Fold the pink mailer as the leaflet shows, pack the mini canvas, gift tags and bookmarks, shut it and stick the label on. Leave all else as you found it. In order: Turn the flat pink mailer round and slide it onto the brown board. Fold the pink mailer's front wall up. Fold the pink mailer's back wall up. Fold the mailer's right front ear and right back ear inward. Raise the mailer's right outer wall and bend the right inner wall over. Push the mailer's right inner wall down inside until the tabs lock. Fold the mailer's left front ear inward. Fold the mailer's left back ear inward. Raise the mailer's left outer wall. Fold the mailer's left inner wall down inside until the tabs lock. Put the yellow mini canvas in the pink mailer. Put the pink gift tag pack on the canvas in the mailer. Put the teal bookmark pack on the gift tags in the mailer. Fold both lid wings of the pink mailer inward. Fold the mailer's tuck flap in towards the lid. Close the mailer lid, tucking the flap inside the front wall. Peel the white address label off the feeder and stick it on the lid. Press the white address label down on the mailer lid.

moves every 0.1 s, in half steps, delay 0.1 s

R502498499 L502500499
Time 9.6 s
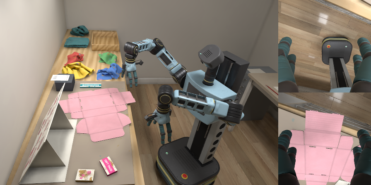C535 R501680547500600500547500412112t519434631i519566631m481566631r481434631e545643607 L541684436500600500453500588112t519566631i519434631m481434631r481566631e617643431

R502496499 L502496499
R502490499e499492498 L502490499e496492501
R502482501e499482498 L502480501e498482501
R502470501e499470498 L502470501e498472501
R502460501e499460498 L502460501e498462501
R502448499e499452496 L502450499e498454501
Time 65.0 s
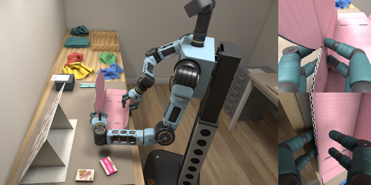C535 R498701505457590503410457504031t518472630i519519630m481520629r481473630e539649577 L461704482479523595597514518000t519505626i519493628m481497627r481510628e547678428

R440496503497500453500t500494502i500506501m500505502r500493502
R437506504497500453500t500504499i500494499m500495499r500507499
R434522503496500457500t500517496i500481494m500482495r500523494
R437532504496500466500t500528491i500467485m500468485r500539485
R452528501496500478500t500530488i500465479m500465480r500542479
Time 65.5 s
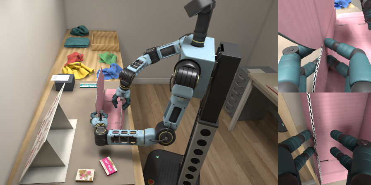C535 R488702505485599502401485504024t518473630i519513628m481514629r481476630e535646571 L461704482479522595597515518000t519506626i519493628m481497627r481510628e547678428

R477514500498500492500t500516495i500483491m500483491r500522491
R513492500499500511500t501511498i500493498m500489496r500511497e503498524
R541480505502502527500t501506501i500499502m500495500r500505501
R559480516502502537500t501503501i500503503m500499501r500500502
R564488527502502541500t500500501i500505503m500502501r500496502
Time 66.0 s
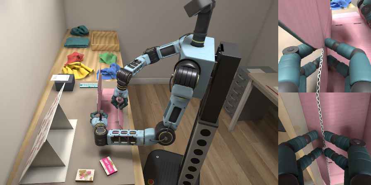C535 R490701506481598501402481504005t519483629i519503626m481506627r481487628e536646573 L461704482479522595597515518000t519506626i519493628m481497626r481510628e547678428

R562496542501502539500t500498501i500507503m500503501r500494502
R556500555502500537500t500501500i500502501m500500501r500498501
R545500574502500529500t500501500i500498500m500499500r500502500
R534498586502500520500t500500499i500497499m500500499r500502499e545490591
R520498569t500493500i500509500m500511501r500495500e535488569
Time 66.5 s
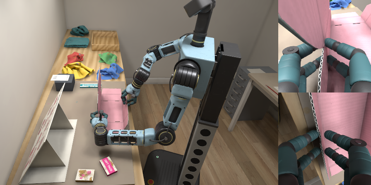C535 R499700518458591502409458504008t519482630i519506628m481507628r481485629e544647590 L461704482479522595597515518000t519506626i519493628m481497626r481510628e547678428

R510498541500500506500t500490501i500518502m500518503r500489501e519490538
Ri500519502m500518503r500488501
Rt500495501i500515502m500513502r500491501
hold
Ri500505501m500504501r500497501
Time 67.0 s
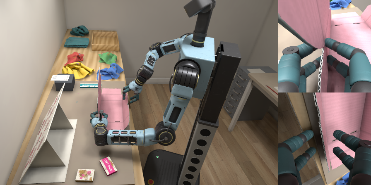C535 R501700523455589502411455504037t519472631i519526630m481526631r481473630e546646595 L461704482478522595597515518000t519506626i519493628m481497626r481510628e547678428

hold
R498502501
R496504501
hold
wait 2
R495502456501494504500m500499500r500501500 L499514502
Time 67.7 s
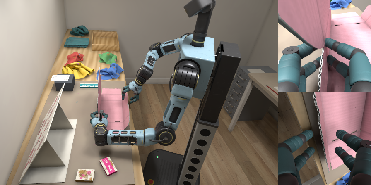C535 R500700524455589502411455504040t519472631i519528631m481528631r481472631e546646595 L461704482478522595597515518000t519506626i519493628m481497626r481510628e547678428

R494506410501486510500t500505499i500493499m500492498r500508498
R493508375501480516500t500502500i500498500m500497500r500503500e460520407 L499516502
R489506370501480516500t500506499i500490498m500490498r500510498e463516401 L499518502
R477500399500484500500t500500501i500501501m500502501r500499501e465502416
R461492437501490481500
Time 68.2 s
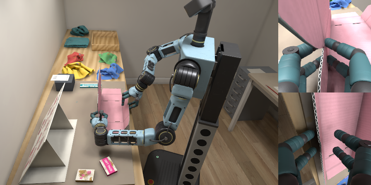C535 R499701504449586498414449495030t519476630i519522630m481522630r481478630e539649579 L461704482478522595597516518000t519506626i519493628m481497626r481510628e547678428

R447488470500496465500m500504501r500496501
R441488484502498458500t500499500r500498500
R437496491501498454500i500501500r500499500
R435504492501500454500
R433522492500500458500
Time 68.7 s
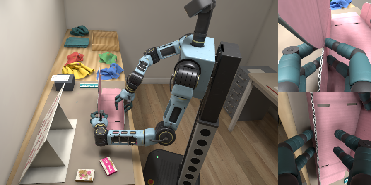C535 R489700498472596499404472491037t519473632i519525631m481525631r481473631e534645567 L461704482478522595597516519000t519506626i519493628m481497626r481510628e547678428

R433534492500500465500t500503499r500502500
R451530496
R475516499t500504499r500504499
R517492510500500513500i500496499m500495499r500506499
R554476522499500532500t500507499i500491498m500491498r500511498
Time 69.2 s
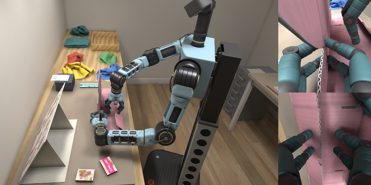C535 R481704497492600499401492491038t519472631i519525631m481525631r481471632e533643557 L461704482478522595597516518000t519506626i519493628m481497626r481510628e547678428

R571476544498502542500e524518626
R570486569496502545500t500506499i500492498m500493498r500509498e535514634
R556496592495502539500t500505499i500494499m500494499r500507498e545508633
R538500608497500532500e555502630
R521500623499500523500t500499500i500501501m500501501r500501500e562492626
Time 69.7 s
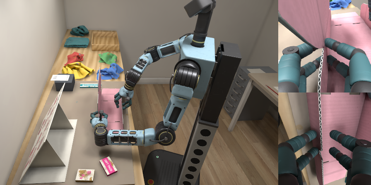C535 R492700506466594497406466492020t519480630i519516629m481516629r481481630e537646579 L461704482478522595597516518000t519506626i519493628m481497626r481510628e547678428

R510500626498500515500t500494501i500509502m500509502r500494501e563484615
R505500594t500491501i500514502m500514502r500490502
R501500554m500513501r500490501
R499500519
Rm500504500
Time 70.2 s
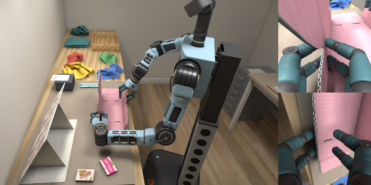C535 R494700528456590496411456492037t519473631i519526631m481526631r481474631e548644600 L461704482478522595597516518000t519506626i519493628m481497626r481510628e547678428

hold
hold
hold
R499502502500502500500 L497518505 B500499502
L496518509499502498500 B500498505
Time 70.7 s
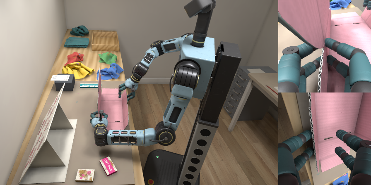C535 R494700528456590496411456492040t519472631i519528631m481528631r481471631e548644600 L461704482478522595597516519000t519506626i519493628m481497626r481510628e547678428

R500502506500504500500 L496518514499504498500 B501497508
R502502508502504499500 L496518516498506501500 B501496510
R503502510502506499500 L495518518498506501500 B501496512
R505502511500508500500 L494518521500508500500 B501495514
R505502511500508500500 L494518523499508498500 B501494516
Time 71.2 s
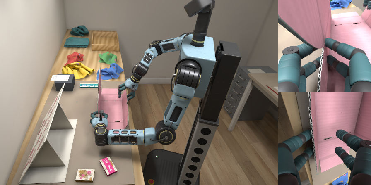C535 R494700528456590496411456491040t519472631i519528631m481528631r481471631e546644601 L461704482478522595597516519000t519506626i519493628m481497626r481510628e547678429

R504502513500510500500 L493518525499510498500 B501493518
R504500515500510500500 L493516527498510499500 B502493520
R506500515500510500500 L492518529499510498500 B502493521
R508500514500510500500 L492518529499512498500 B502492522
R508500514502512499500 L492518529500512500500 B502492522
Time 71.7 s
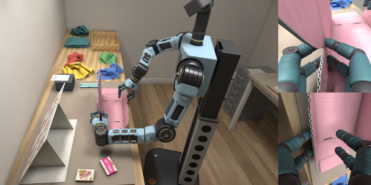C535 R494700528455589495411455491040t519472631i519528631m481528631r481471631e539644603 L461704482477522595597515520000t519506626i519493628m481497626r481510628e547677433

R509502516502512499500 L492516529498512501500 B502492523
R507502517499512498500 L490518530499512498500 B501491523
R509502516499512498500 L490518530499512498500 B501491523
R509502518500512500500 L492516529498512499500 B502492523
R509502516502512499500 L492516529498512499500 B502492522
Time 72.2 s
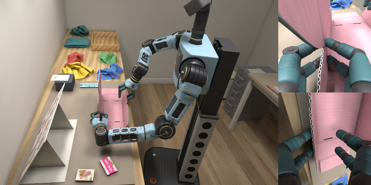C535 R494700528456590495411456491040t519472631i519528631m481528631r481471631e532645604 L461704482477522595597516520000t519506626i519493628m481497626r481510628e547675436

R506502515502512499500 L491518528499512498500 B502492521
R508500514502512499500 L493518525500512500500 B502493520
R508500512500510500500 L493516525500510500500 B502493518
R505500511500510500500 L494516521500510500500 B501494516
R505502511500508500500 L494516521498508499500 B501495515
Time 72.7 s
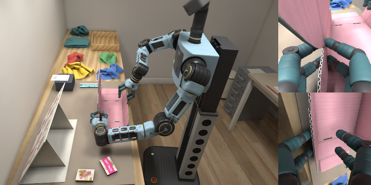C535 R494700528456590496411455491040t519472631i519528631m481528631r481471631e527645605 L461704482478522595597516519000t519506626i519493628m481497626r481510628e546673438

R505502509500508500500 L495516518498508499500 B501495513
R504502507 L496518514 B501496511
R502502506499504498500 L497518511500504500500 B500497508
R501500504501504498500 L498518507500504500500 B500498505
L499516504 B500499503
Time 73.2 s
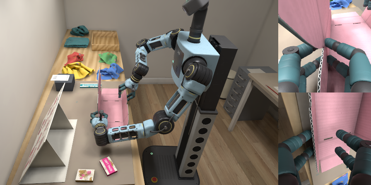C535 R494700528456590496411456492040t519472631i519528631m481528631r481471631e523646606 L461704482478522595597516519000t519506626i519493628m481497626r481510628e545672440

hold
R498502499500500500500
hold
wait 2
Rt500498501i500503501m500502501r500498501 L498502499500500500500
Rt500484502i500517502m500516502r500484502
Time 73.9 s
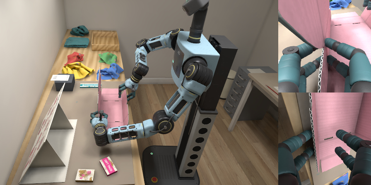C535 R494700528456590496411456492040t519472631i519528631m481528631r481471631e523646606 L461704482478522595597516519000t519506626i519493628m481497626r481510628e545671440

Rt500461499i500541498m500541498r500460498
Rt500445487i500553489m500555488r500446488
Rt500451481i500549482m500550482r500450482
Rt500469482i500535481m500535481r500465481
Rm500518487
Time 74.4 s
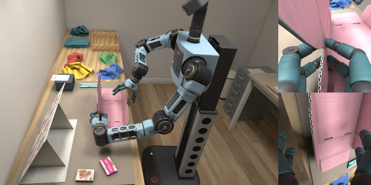C535 R494700528456590496411456492112t519414620i519581623m481582622r481418622e523646606 L460704482478522595597515519000t519506626i519493628m481497626r481510628e545672440

hold
hold
R491508519491498484500r500499499 L500504500500500500500
R480516539480494466500 L498504501501500496500
R471520557472492454500 L498506501
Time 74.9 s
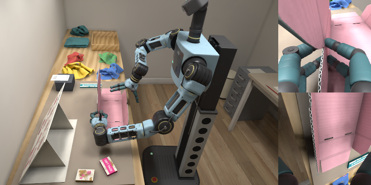C535 R493701529460592494409460492112t519406613i519595613m481594613r481406613e525644610 L460704482478522595597515519000t519506626i519493628m481497626r481510628e545671440

R468522561467492451500 L496506499500500494500
R466520562467492451500 L496508499500500494500
R464520563465492452500 L496508499500500494500
R463520567459494460500 L498508499501500496500
R462522569452496470500
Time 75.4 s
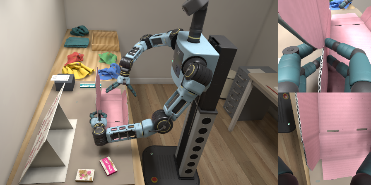C535 R488705540492596475401489491112t519406613i519595613m481594613r481406613e530640619 L460704482479523595598510519000t519506626i519493628m481497626r481510628e544671440

R462524576445498483500 L500508500
R460524576445498491500
R453524566458500498500
R446524545
R455520503499500502500
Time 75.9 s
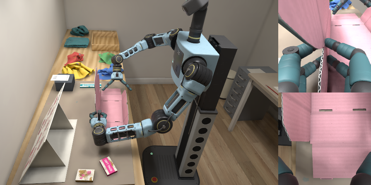C535 R479710556506581441400501490112t519406613i519595613m481594613r481406613e538642624 L460704482479523595598509519000t519506626i519493628m481497626r481510628e544670440

R471514471513500502500t500504504i500495504m500495504r500505504
R485504463515500502500i500493506m500493506r500507506
R493498471513500500500t500504503i500495503m500495503r500505503
R499494484t500503501i500502498m500495503r500505503
R502494485504500501500t500509505m500496502r500504502
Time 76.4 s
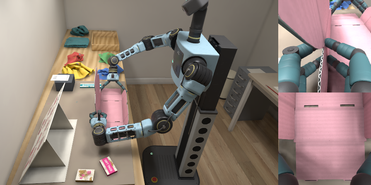C535 R474712553506584445400501491112t518409616i519591615m481589617r481411617e533643620 L460704482480523595598509519000t519506626i519493628m481497626r481510628e543670440

R502492487505500503500t500511506m500494503r500506503e492490500
R502490485507498502500t500510506m500493504r500511507
R501488481509498502500t501505503r500505503
R501486477511498503500t501501500m500490507r500510506
R503486474511500503500t501508504i500491507m500490505r500508504
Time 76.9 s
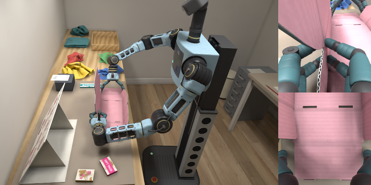C535 R474710553506585448400501491112t518418621i519595612m481581622r481420623e532641620 L460704482480523595598509519000t519506626i519493628m481497626r481510628e543670440

R502486472512498505500t500521509i500475517m500472510r500528509
R504488472514496504500t500533511i500458522m500453508r500546508
R506488469516494504500t500531509i500456521m500454506r500545506
R507488469518490503500t500535505i500441515m500451498r500548498
R504490478518492503500t500495500i500486503m500518498r500482498 Lt500485491i500530477r500468478
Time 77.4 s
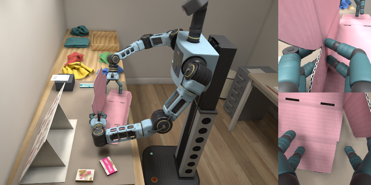C535 R474708549503589454400500494107t518447631i519570629m481541634r481459633e531640620 L460704481480523595598509519000t519506626i519493628m481496627r481509627e543670439

R503492482517494501500i500498498m500529498
R502492485517496501500t500494498i500500496m500522498r500479498 Li500531476m500529477r500469479
R502492485517498501500t500497498i500505497m500512496r500488496
R502492485519498501500t500502499i500500499m500501498r500499498
R501492483521500500500t500500499i500498500m500499500r500501500
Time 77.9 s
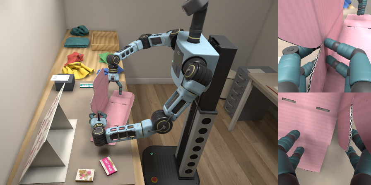C535 R475706546503594465400500491083t518450632i519549632m481549632r481451632e527639616 L460704481480523595598509519000t519505626i519493628m481496627r481509627e543670440

R503492482523500501500t500509501i500485501m500487501r500513501
R502490479524500503500t500505500i500496500m500495500r500505500
R504492470528498502500i500497500m500496500r500504500
R503492453532498501500t500498499i500506499m500505499r500496499
R505490444536500502500t500494499i500509499m500508499r500492499 Li500531477m500528479
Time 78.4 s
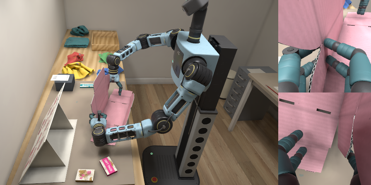C535 R475704542502598481400500491075t518454631i519544632m481544632r481455632e521637610 L460704481480523595598509519000t519505625i519493628m481496627r481509627e543670440

R506494434534498503500t500495500i500510499
R505500424531498499500t500495500i500508499m500506500r500494500
R502500422t500490500i500511499m500510500r500490500e457494410
R507500423514494498500t500495500i500505500m500506500r500494500
R508504433t500492500i500507501m500510500r500492500
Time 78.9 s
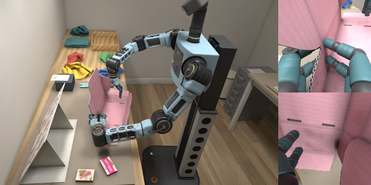C535 R475703534499600496400499495098t518446631i519560629m481554631r481446631e515637600 L459704479479523595598509520000t519504625i519492628m481496627r481509627e543670439

R499500496500500500500t500501500i500497503m500503500r500499500 L499500498500500500500
R499500504t500501500i500494503r500501500 Lt500489495m500529478
Ri500489504m500497500
Ri500491502m500496500
Ri500492502 Lt500487493i500532476
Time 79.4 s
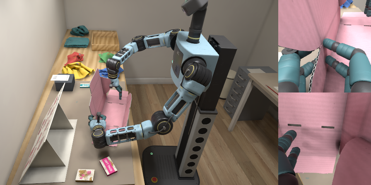C535 R474702531497600492400497500104t518443631i519563631m481560631r481442631e515637600 L459704477478524595598509520000t519504624i519492628m481495627r481508626e544670438

R504500499506496498500i500493501
R505500503t500492500i500502501m500507500r500492500
R504502528t500485497i500512498m500515497r500485497 L502504506
R505502553499498498500t500494500i500506500m500507500r500493500 L502506506
R510506568491500498500t500488494i500516493m500513494r500487494 L502508506
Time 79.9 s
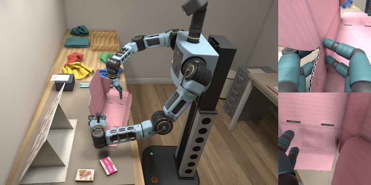C535 R475702532498600495400498498111t518436631i519562632m481563631r481437631e515637600 L459704477478524595598509520000t519504624i519492628m481495627r481508626e544670438

R514510569481502499500t500497498i500506497m500504498r500496498
R520516561466504499500t500485490i500516489m500516490r500484490 L501508504
R523520550454506499500t500494497i500506496m500507496r500493496
R527522542446506499500t500484491i500515490m500516490r500484490
R528522540442508500500t500495497i500506496m500506496r500494496
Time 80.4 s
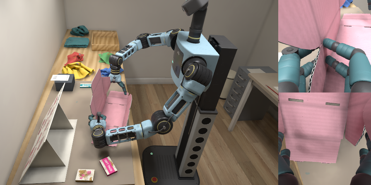C535 R478705545498597475400498500112t518420623i519579623m481579623r481421624e529638619 L459704478478524595598510520000t519504625i519491628m481495627r481508626e543670438

R530524537439508499500t500487490i500514490m500514490r500486490
R525522536444508500500
R516516527461506501500 Lt499487492m500528479
hold
hold
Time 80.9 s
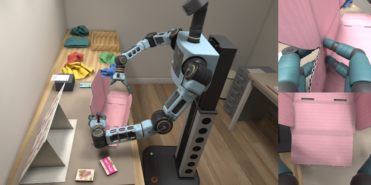C535 R483709551497582443400500505112t518408615i519592615m481593614r481407614e541639628 L459704478478524595598510520000t519504625i519491628m481495627r481508626e543670438

hold
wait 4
R502500499
hold
hold
hold
